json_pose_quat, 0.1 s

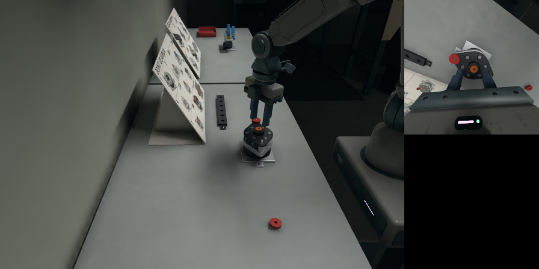R 420 -114 122, 0 0 -100, -56 83 0, 43. Camera 572 650 563, 2 -84 -55, -100 -2 -1
{"arm": {"position": [0.420, -0.114, 0.122], "rotation": [0.002, -0.292, 0.956, -0.001], "gripper": 0.043}}

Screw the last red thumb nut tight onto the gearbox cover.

{"arm": {"position": [0.418, -0.055, 0.122], "rotation": [0.002, -0.502, 0.865, 0.000]}}
